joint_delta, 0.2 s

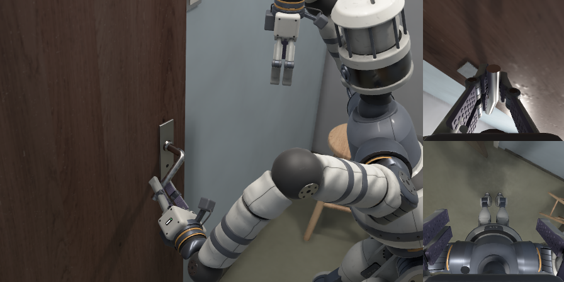R joints 170 5 91 65 -36 -115 74, 281 2 1160, 0 0 -100, 0 -100 0, 120. L joints 155 32 -10 100 91 -85 -17, 518 218 965, 55 -82 15, 55 50 67, 15. Torso joints 380. Camera 302 1241 1775, 9 -83 -55, -99 -13 3

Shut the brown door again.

R499501500501500501500500 L461460578477595570480486
